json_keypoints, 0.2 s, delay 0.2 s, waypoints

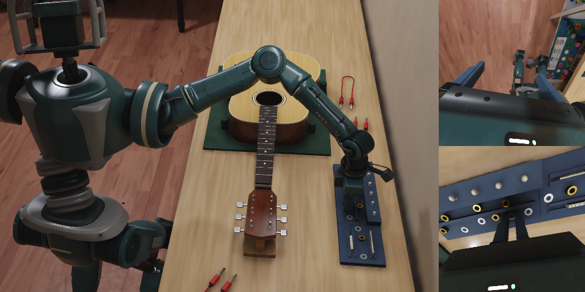R 60 -735 25, 0 0 -100, -99 -17 0, 15. L 308 281 344, 0 0 -100, 0 -100 0, 110. Base. Camera -1027 -720 1119, 73 23 -65, 28 -96 -2
{"right": {"points": [59.9, -735.4, 144.8, 77.0, -732.5, 24.8, 42.9, -738.3, 24.8]}, "left": {"points": [307.6, 281.0, 463.8, 307.7, 216.0, 343.8, 307.6, 346.0, 343.8]}, "base": [0.0, 0.0, 0.000]}

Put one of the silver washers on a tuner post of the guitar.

{"right": {"points": [42.2, -708.2, 184.8, 58.5, -706.7, 64.7, 25.4, -712.0, 64.8]}, "left": {"points": [307.6, 280.9, 463.9, 307.7, 215.9, 343.9, 307.6, 345.9, 343.9]}, "base": [0.1, -0.2, 0.000]}
